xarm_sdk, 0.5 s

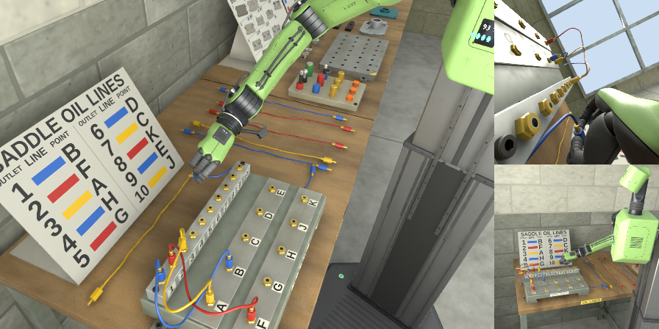R 417 -416 88, 56 -24 -80, 76 54 37, 2, tips 18 35 105, 19 59 107, 6 45 62, -10 43 56. Base. Camera 822 109 706, -56 -51 -65, -69 73 3
arm.set_servo_cartesian([417.2, -415.6, 88.4, 155.1, 28.6, 113.0])
arm.set_gripper_position(15)
arm.move_thumb(17.6, 35.1, 105.2)
arm.move_index(18.8, 58.7, 106.8)
arm.move_middle(6.5, 45.0, 62.3)
arm.move_ring(-9.9, 43.1, 55.7)
base.move(0.0, 0.0, 0.0)

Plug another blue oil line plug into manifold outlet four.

arm.set_servo_cartesian([464.1, -361.1, 143.6, 149.3, 9.5, 96.5])
arm.set_gripper_position(0)
arm.move_thumb(18.3, 43.8, 100.7)
arm.move_index(19.7, 50.2, 102.3)
arm.move_middle(6.5, 45.6, 62.2)
arm.move_ring(-10.9, 44.1, 54.7)
